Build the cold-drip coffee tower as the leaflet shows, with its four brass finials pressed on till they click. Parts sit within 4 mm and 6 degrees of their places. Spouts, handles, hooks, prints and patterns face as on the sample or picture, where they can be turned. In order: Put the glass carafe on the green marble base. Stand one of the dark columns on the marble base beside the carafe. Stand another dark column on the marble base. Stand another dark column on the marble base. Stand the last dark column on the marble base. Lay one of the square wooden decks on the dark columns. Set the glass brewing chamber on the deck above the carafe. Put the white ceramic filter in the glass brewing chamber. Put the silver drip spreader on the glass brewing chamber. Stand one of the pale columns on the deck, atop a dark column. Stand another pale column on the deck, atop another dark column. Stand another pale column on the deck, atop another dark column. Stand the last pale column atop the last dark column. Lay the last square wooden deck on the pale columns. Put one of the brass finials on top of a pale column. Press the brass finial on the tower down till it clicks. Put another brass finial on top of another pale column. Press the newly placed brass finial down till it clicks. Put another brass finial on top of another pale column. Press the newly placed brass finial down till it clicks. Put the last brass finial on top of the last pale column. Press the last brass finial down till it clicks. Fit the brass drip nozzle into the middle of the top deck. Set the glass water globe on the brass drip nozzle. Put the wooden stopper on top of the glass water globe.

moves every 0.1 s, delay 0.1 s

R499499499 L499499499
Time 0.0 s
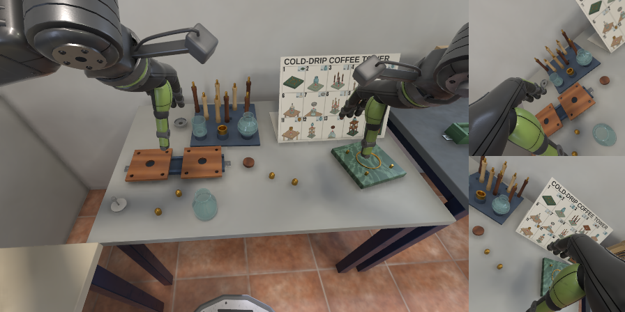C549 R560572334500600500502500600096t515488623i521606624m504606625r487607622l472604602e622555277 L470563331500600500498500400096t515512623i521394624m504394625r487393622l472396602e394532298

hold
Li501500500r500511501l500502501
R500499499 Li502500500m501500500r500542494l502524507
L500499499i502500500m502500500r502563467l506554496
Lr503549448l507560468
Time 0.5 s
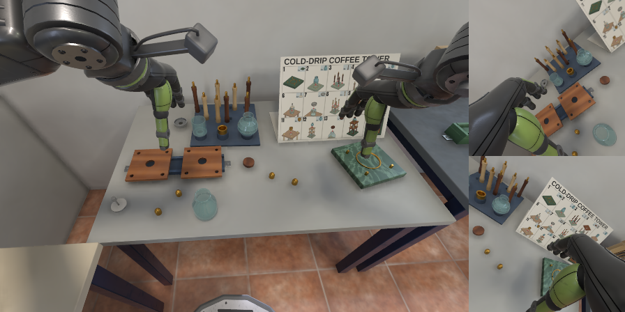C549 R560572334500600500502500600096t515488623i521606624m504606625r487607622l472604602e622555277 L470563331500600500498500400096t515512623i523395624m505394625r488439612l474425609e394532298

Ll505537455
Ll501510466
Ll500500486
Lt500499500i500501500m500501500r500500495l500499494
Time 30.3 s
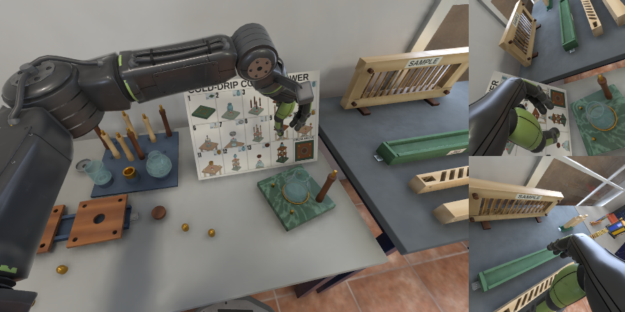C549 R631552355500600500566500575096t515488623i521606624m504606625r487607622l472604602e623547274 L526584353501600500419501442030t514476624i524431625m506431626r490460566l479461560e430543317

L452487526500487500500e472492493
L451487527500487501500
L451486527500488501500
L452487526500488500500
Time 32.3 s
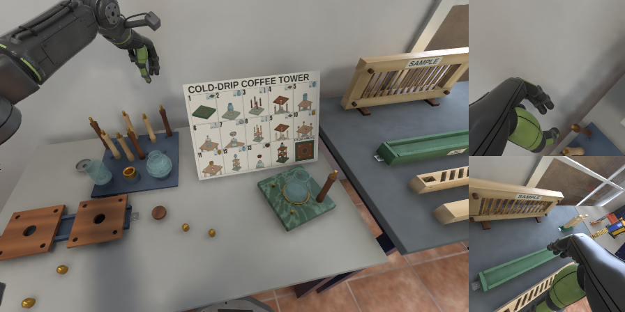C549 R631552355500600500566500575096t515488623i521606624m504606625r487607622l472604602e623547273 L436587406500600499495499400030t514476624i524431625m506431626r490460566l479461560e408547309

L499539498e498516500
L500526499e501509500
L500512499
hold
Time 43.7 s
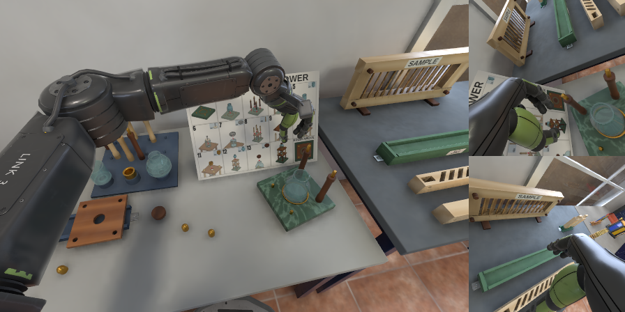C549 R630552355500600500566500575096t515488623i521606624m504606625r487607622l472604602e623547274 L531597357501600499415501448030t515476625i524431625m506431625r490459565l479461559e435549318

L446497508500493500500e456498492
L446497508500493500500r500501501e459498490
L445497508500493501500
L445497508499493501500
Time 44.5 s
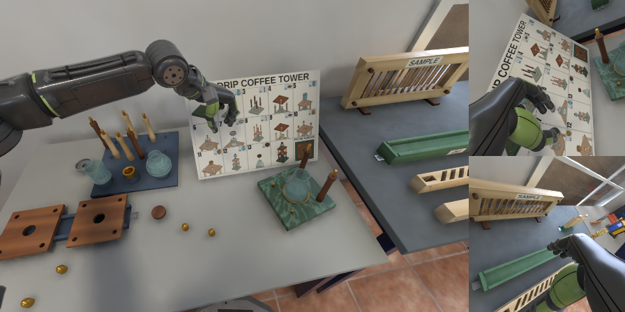C549 R631552355500600500566500575096t515488623i521606624m504606625r487607622l472604602e623547274 L485595365501600500428501431030t515476625i524431625m506431625r490460566l479461560e400548305

L446496508500494501500
L445498508500493500500
L445498508500493500500
L445497508500493500500e480500481
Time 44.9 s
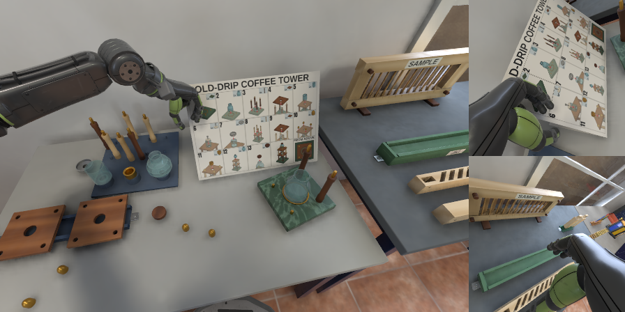C549 R631553355500600500566500575096t515488623i521606624m504606625r487607622l472604602e623547274 L462595369501600500435500424030t515476625i524431625m506431625r490460566l479461560e389549297

L445497509500493500500e482497481
L446497509500493500500
L446497508500493501500
L446499508500494501500
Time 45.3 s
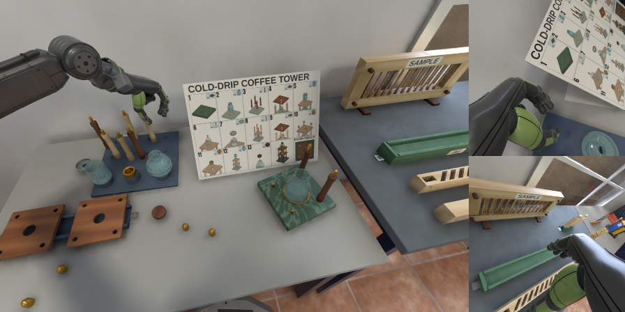C549 R631552355500600500566500575096t515488623i521606624m504606625r487607622l472604602e623547274 L439593373501600500443500418030t515476625i524431625m506431625r490460566l479461560e382548289

L450507507500496500500
L458516506500497500500
L474521504
L489519501
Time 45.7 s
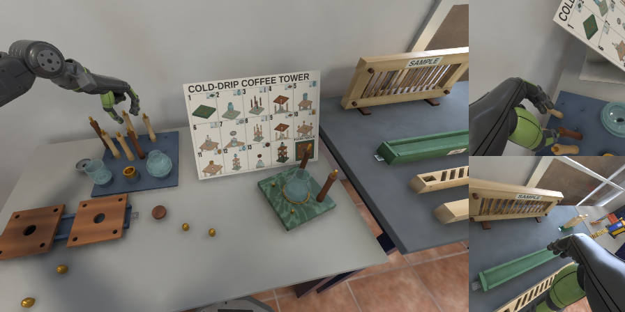C549 R631552355500600500566500575096t515488623i521606624m504606625r487607622l472604602e623547274 L419598376500600499448500415030t515476625i524431625m506431625r490460566l479461560e379552285

L498511500
L500503499
hold
hold
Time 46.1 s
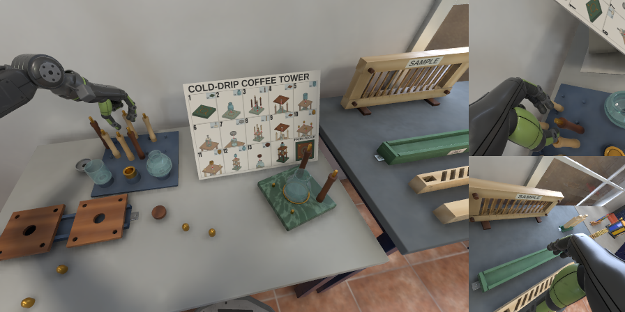C549 R631552355500600500566500575096t515488623i521606624m504606625r487607622l472604602e623547274 L418602377500600500448500415030t515476625i524431625m506431625r490460566l479461560e379553285

L500506499
L500514500
L500520500e501504500
L500521499
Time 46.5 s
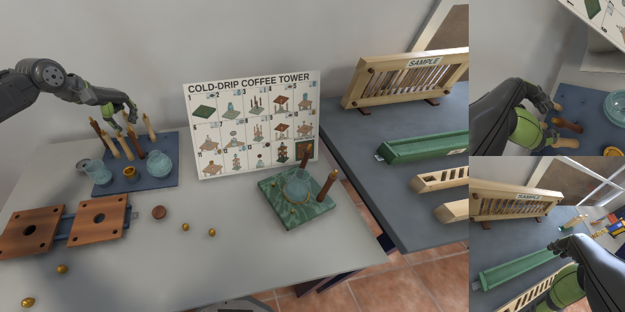C549 R631552355500600500566500575096t515488623i521606624m504606625r487607622l472604602e623547274 L418606377500600500448500415030t515476625i524431625m506431625r490460566l479461560e380555286

L500518499
L499514499
hold
L500501499
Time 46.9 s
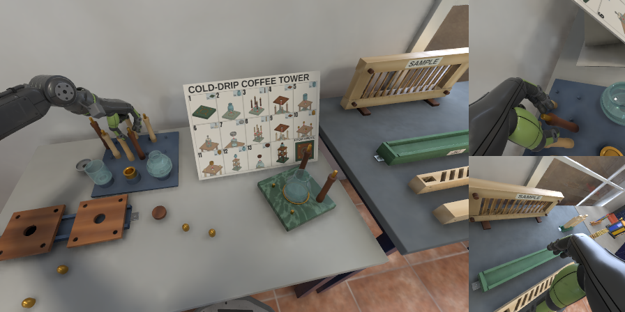C549 R631552355500600500566500575096t515488623i521606624m504606625r487607622l472604602e623547274 L418614377500600499448500415030t515476625i524431625m506431625r490460566l479461560e380557286

hold
hold
Lt500494500i500505500m500505500
Li500510500m500511500
Lt500494500i500505500m500507500
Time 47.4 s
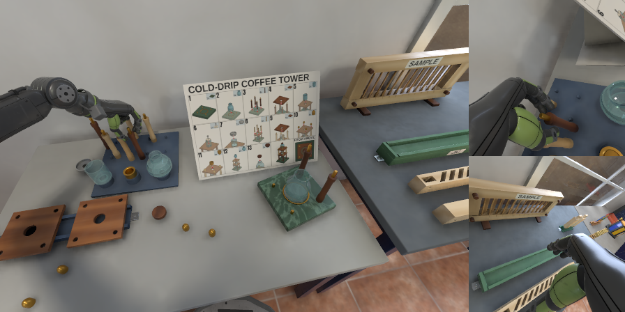C549 R631552355500600500566500575096t515488623i521606624m504606625r487607622l472604602e623547274 L418614377500600500448500415021t515471625i524436625m506436625r490460566l479461560e380557286

Lt500495500i500505500m500505500
Lt500499500i500501500m500501500
Lt501492498i499504499m500504499r500500499l500500499
Lt501486495i499507498m500507497r500500497l501500497
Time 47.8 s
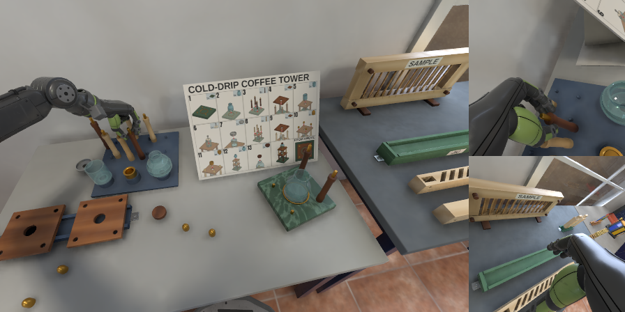C549 R631552355500600500566500575096t515488623i521606624m504606625r487607622l472604602e623547274 L418614377500600500448500415015t515469625i524439626m506439626r490460566l479461559e380557286

Lt502482494i499508497m499508496
L499497499t501484494m499508496r500500497l501499497
L499490499t501483495i498510497m499510496r500500497l501500497
L500481499l500500498
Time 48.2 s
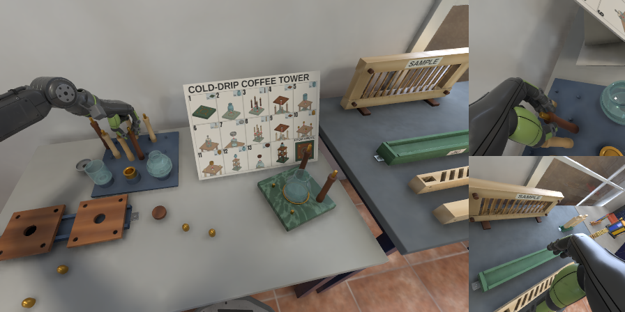C549 R631552355500600500566500575096t515488623i521606624m504606625r487607622l472604602e623547274 L418613377500600500448500415012t515467624i524440625m505440625r491460562l479461556e380557286

L501469499r500500497l500500498
L503458497500501500500
L509451495500502500500t501484494i499508497m501508496r499499497l500499498
L517450491500504500500e502480502
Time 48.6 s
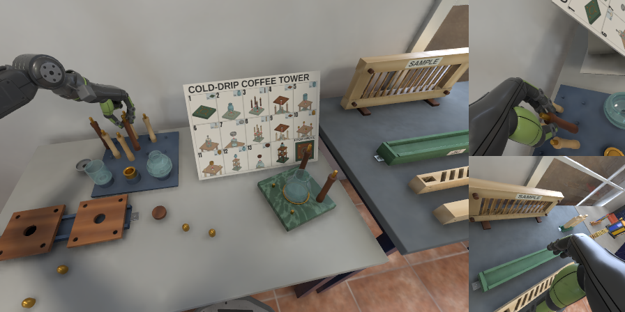C549 R631552355500600500566500575096t515488623i521606624m504606625r487607622l472604602e623547274 L419597376500600500447500415012t515468624i524440625m506441625r490460559l479460553e379552285

L528456486500505500500t501485495m500507497l500499498
L538466482500506500500r500499499
L546479479500507500500t501483494m499508496l500499499
L549491477500506500500t501481494i498509497m500509496r500499499
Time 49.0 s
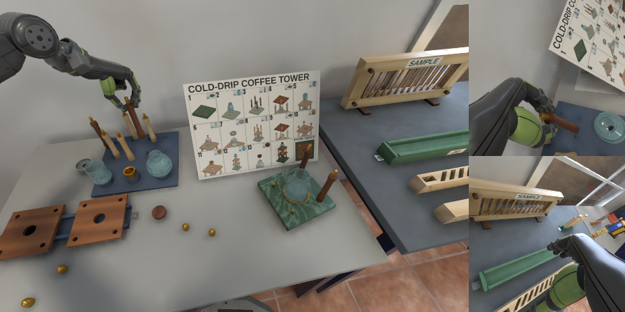C549 R631552355500600500566500575096t515488623i521606624m504606625r487607622l472604602e623547274 L435582369500600500440500420012t515468624i524440625m506440625r490459557l478459551e380545286

L551499476500506500500r500499499
L551503476500506500500r500499499e509496511
L551504476499507499500r500499499e512496514
L551504476500507499500e515495516
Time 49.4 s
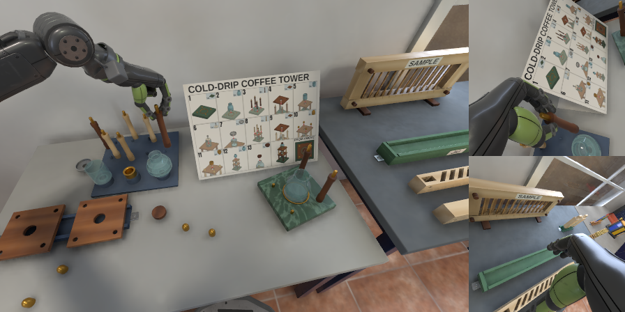C549 R631552355500600500566500575096t515488623i521606624m504606625r487607622l472604602e623547274 L457583359500600500433500426012t515468624i524440625m506440625r490458556l478459551e384544291

L551505476500506500500
L550504476500506500500
L550504476500506500500
L550505476500506499500
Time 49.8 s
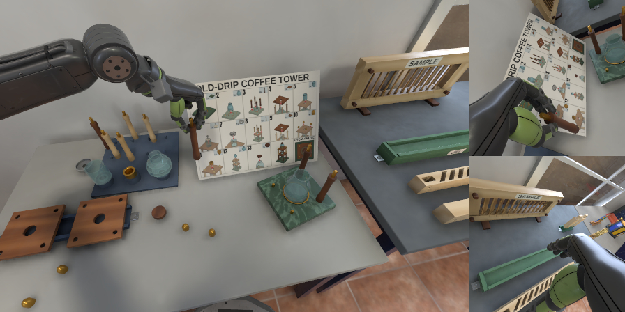C549 R631552355500600500566500575096t515488623i521606624m504606625r487607622l472604602e623547274 L479585349499600500426500433012t515468624i524440625m506440625r490457556l478459551e392543299

L550505476500507499500e528496521
L550504477500507500500
L551504477500506500500
L551504476500506499500
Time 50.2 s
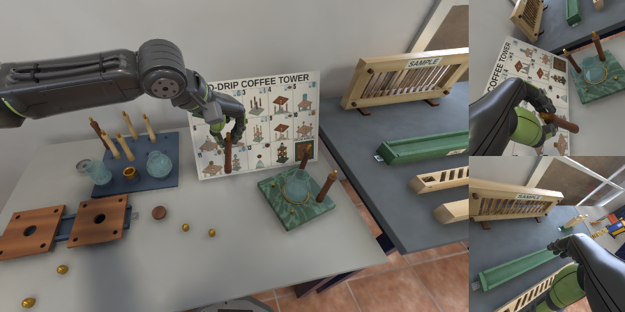C549 R631552355500600500566500575096t515488623i521606624m504606625r487607622l472604602e623547274 L501588339499600500420499440012t515468624i524440625m506440625r490457556l478459551e406542308

L550504476500506499500t501483494
L549504477500506500500e544496516
L550504477500506500500
L549506477500506499500
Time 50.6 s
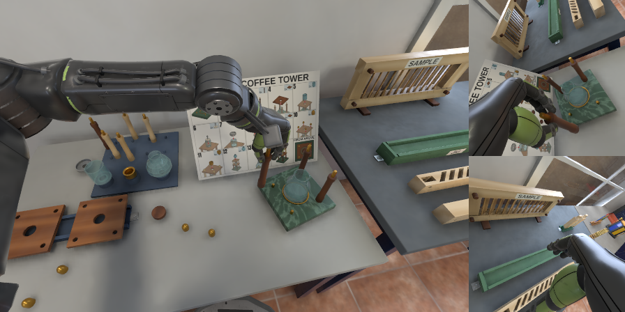C549 R631552355500600500566500575096t515488623i521606624m504606625r487607622l472604602e623547274 L523590330499600500415499448012t515468624i524440625m506440625r490457556l478459551e425541315

L545514478500504499500
L537521482501503500500t502482494
L522523488
L508520494
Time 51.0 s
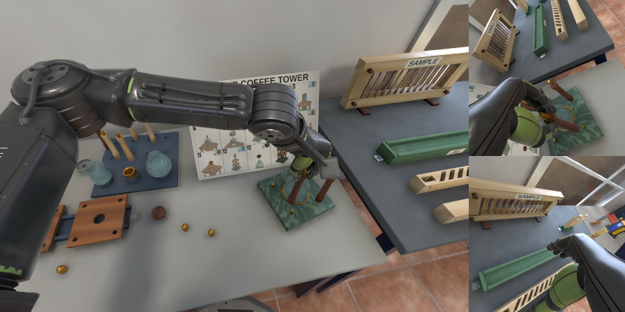C549 R631552355500600500566500575096t515488623i521606624m504606625r487607622l472604602e622547274 L539598322499600500412499452012t515468624i524440625m506440625r490457556l478459551e440545318

L501512498500500499500
hold
hold
hold
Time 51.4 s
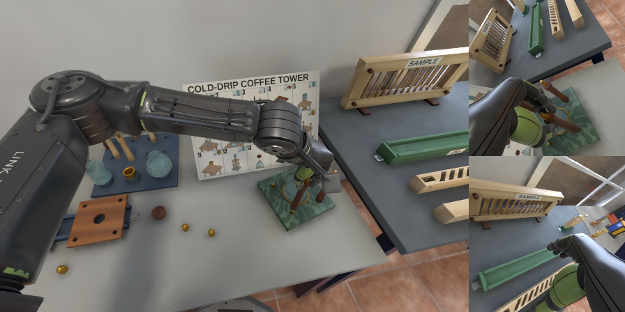C549 R630552355500600500566500575096t515488623i521606624m504606625r487607622l472604602e623547274 L539601322500600500412500452012t515468624i524440625m506440625r490457556l478459551e441548318

L498504500500500499500
L497509500500500498500e498504500
L497511500500500498500
L498511500
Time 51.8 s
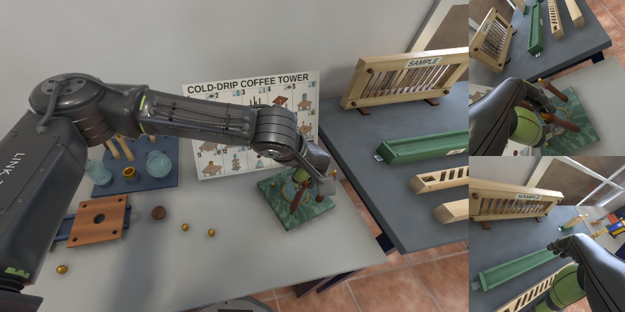C549 R631552355500600500566500575096t515488623i521606624m504606625r487607622l472604602e623547274 L539605322502600500412501452012t515468624i524440625m506440625r490457556l478459551e439549318

L499511499500500499500
L499511499
L499511499
L499510499
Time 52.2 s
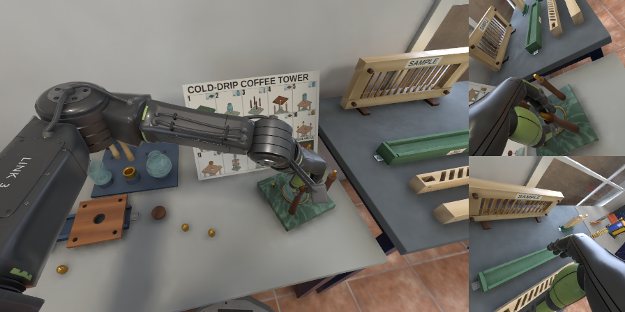C549 R631552355500600500566500575096t515488623i521606624m504606625r487607622l472604602e623547274 L539610322503600500412502452012t515468624i524440625m506440625r490457556l478459551e439553318

L499507499
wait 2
L499501499t500491497i499505498m500505498
L499499499t500501500i500501500m500501500
L498498499t500502500i500498500m500498500
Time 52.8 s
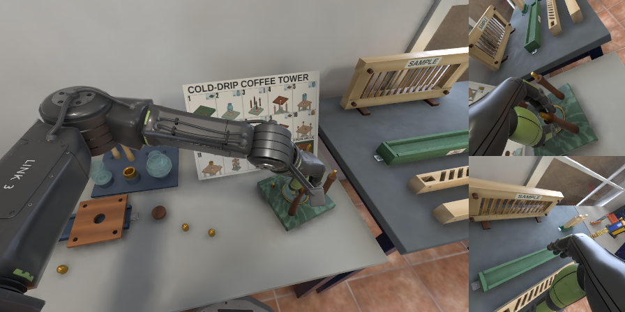C549 R631552355500600500566500575096t515488623i521606624m504606625r487607622l472604602e623547274 L539611322503600500412502452013t515468624i524440625m506441625r490457556l478459551e439554318

L498496499t500503500i500495500m500495500
L499490499t500507500i500491500m500491500r500501502l500501501
L499483499m500492500r500503503l501503503
L499478499t500503500i499496500r500502506l501502505
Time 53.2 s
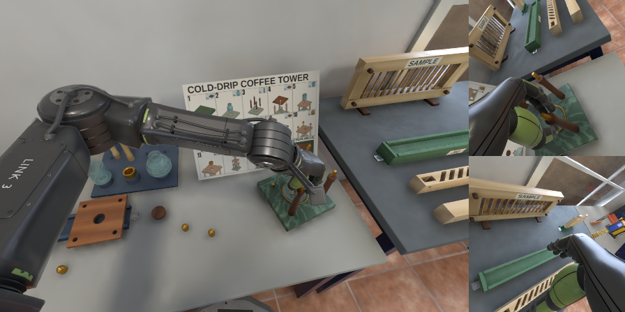C549 R631552355500600500566500575096t515488623i521606624m504606625r487607622l472604602e623547274 L539608322503600500412502452026t515474624i524433625m506433625r490458557l478459552e439552318

L497476500m500499500r500501504l500501503
L486478504500499500500l500500502
L473482510500498500500r500500502l500500502e475487497
L460489515500496500500
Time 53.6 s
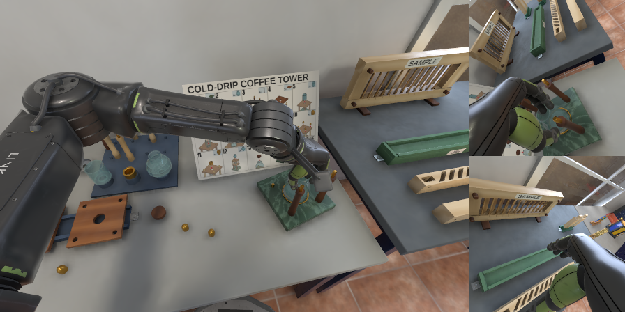C549 R630552355500600500566500575096t515488623i521606624m504606625r487607622l472604602e622547274 L535600324502600500413502451030t515476624i523431625m506431625r490460562l478461556e433546318

L453495518500494500500r500500502l501500502
L450499520500491500500r500500502l501500502
L450499520500489500500r500500502
L450499520500488501500r500500502l500500501e462499485
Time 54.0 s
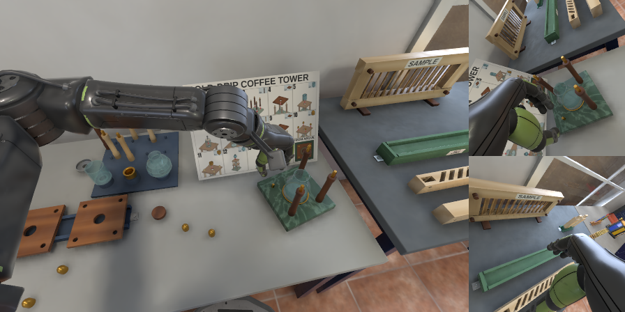C549 R631552355500600500566500575096t515488623i521606624m504606625r487607622l472604602e623547274 L516598332503600501419503442030t515476624i523431625m506431625r490460564l479461559e415547313

L450499520500488501500e464497483
L450499520500488500500e465498481
L450499520499488500500
L450499520499488501500
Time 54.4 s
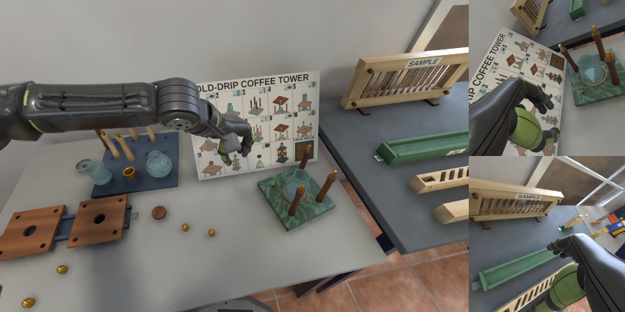C549 R631552355500600500566500575096t515488623i521606624m504606625r487607622l472604602e623547274 L494598341502600501430502428030t515476624i523431625m506431625r490460566l479461559e399546304

L450500520500487501500
L450499520500487500500
L450499520500488500500e477501479
L450499520500488501500e480498480
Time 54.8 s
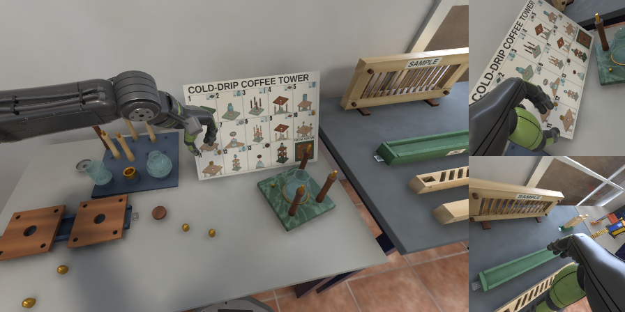C549 R631553355500600500566500575096t515488623i521606624m504606625r487607622l472604602e623547274 L473598350502600500445501417030t515476624i523431625m506431625r490460566l479461559e388547295

L450499520500488501500e482500481
L450499520500487500500e484502482
L450499520500487500500e487501484
L450499520500488501500e490501487
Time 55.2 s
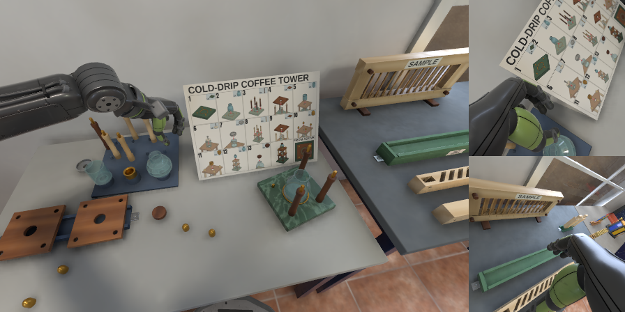C549 R631553355500600500566500575096t515488623i521606624m504606625r487607622l472604602e623547274 L455598358501600500459501409030t515476624i523431625m506431625r490460566l479461559e382548289

L450498520500488501500e491502488
L450499520500487500500e493500490
L450500520500487500500
L451499520501488501500
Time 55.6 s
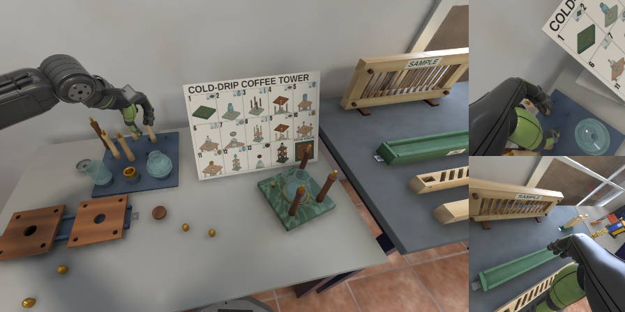C549 R631552355500600500566500575096t515488623i521606624m504606625r487607622l472604602e623547274 L431598368501600500479500402030t515476624i523431625m506431625r490460566l479461559e378547283

L451499520500488501500
L451499520500488500500
L450498520500488500500
L450498520501489501500
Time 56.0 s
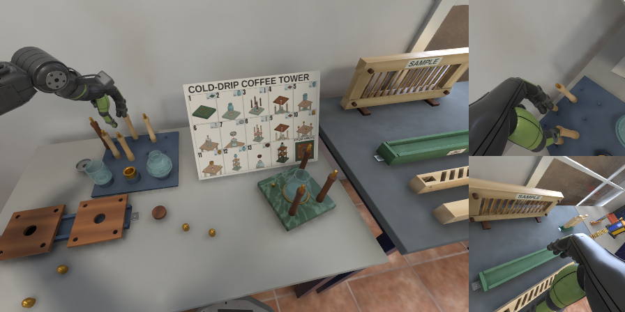C549 R631552355500600500566500575096t515488623i521606624m504606625r487607622l472604602e623547274 L410598377501600500497500400030t515476624i523431625m506431625r490460566l479461559e378548283

L451499520501490501500e506497509
L453501519500493501500
L458503517500495500500
L471509512
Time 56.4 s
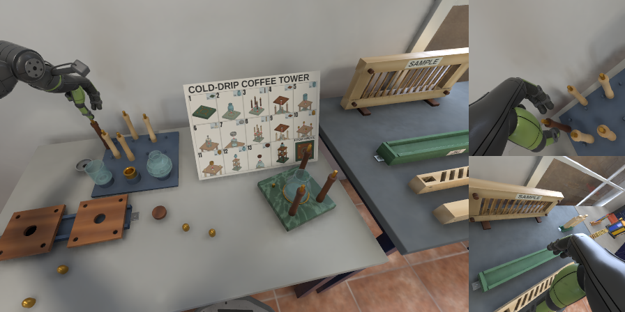C549 R631552355500600500566500575096t515488623i521606624m504606625r487607622l472604602e623547274 L389598386500600499509499400030t515476624i523431625m506431625r490460566l479461559e381549287

L485512506501499501500
L494509501
hold
hold
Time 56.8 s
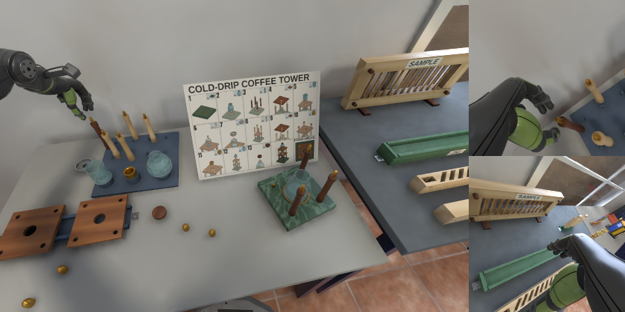C549 R631552355500600500566500575096t515488623i521606624m504606625r487607622l472604602e624547274 L383603389500600500511500401030t515476624i523431625m506431625r490460566l479461559e382551288

hold
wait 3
L501498499
hold
hold
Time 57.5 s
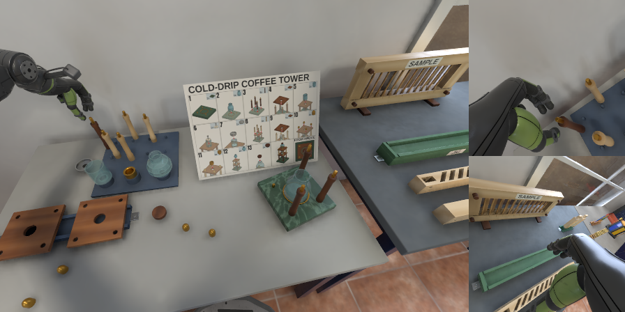C549 R631552355500600500566500575096t515488623i521606624m504606625r487607622l472604602e623547274 L383602389500600500511500401030t515476624i523431625m506431625r490460566l479461559e382551288

hold
L501506500
L501514501
L501520501
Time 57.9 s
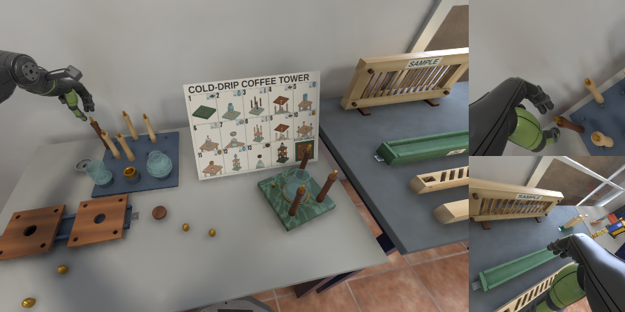C549 R631552355500600500566500575096t515488623i521606624m504606625r487607622l472604602e623547274 L383605389500600500511500401030t515476624i523431625m506431625r490460566l479461559e382552289

L501522500
L500519499
L500513499
L500506499
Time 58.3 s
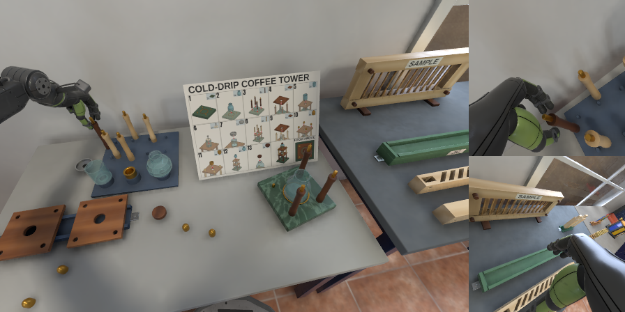C549 R631552355500600500566500575096t515488623i521606624m504606625r487607622l472604602e623547274 L384614389500600500511500401030t515476624i523431625m506431625r490460566l479461559e383555289

hold
hold
Lt500494500i500505500m500506500
Lt500498500i500501500m500501500
Lt501491498i500504499m500504499r500500499l500499499
